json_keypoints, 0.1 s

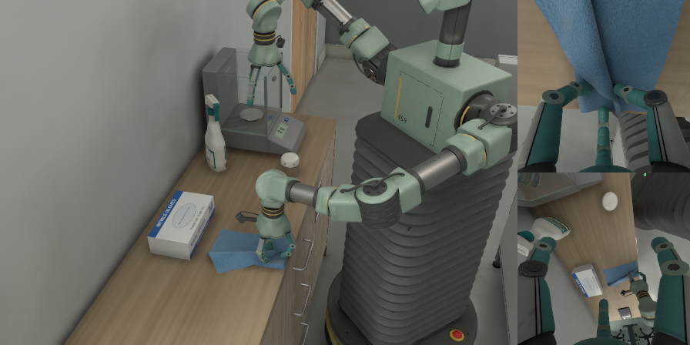R 390 -323 353, 0 0 -100, 0 100 0, 142, tips 0 -82 147, 71 41 147, -71 41 147. L 535 -23 20, 0 0 -100, -16 -99 0, 38, tips 0 26 147, 24 -13 147, -24 -14 146. Camera 1037 873 1047, -37 -72 -59, -88 47 -2
{"right": {"points": [389.6, -322.9, 473.5, 389.4, -403.7, 353.3, 389.7, -241.6, 353.7], "thumb": [0.0, -81.8, 146.7], "index": [70.7, 40.8, 146.7], "middle": [-70.7, 40.8, 146.7]}, "left": {"points": [534.7, -22.8, 140.0, 529.9, -51.8, 20.0, 539.3, 5.8, 19.9], "thumb": [0.0, 26.0, 147.0], "index": [23.8, -13.5, 146.6], "middle": [-24.3, -14.5, 146.3]}}

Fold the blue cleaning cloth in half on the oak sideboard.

{"right": {"points": [389.5, -322.7, 473.5, 389.4, -403.6, 353.4, 389.7, -241.5, 353.6]}, "left": {"points": [534.2, -26.3, 139.5, 530.2, -50.4, 19.6, 538.0, -2.6, 19.5], "thumb": [0.0, 19.8, 147.0], "index": [18.7, -11.5, 146.7], "middle": [-20.2, -11.9, 146.3]}}
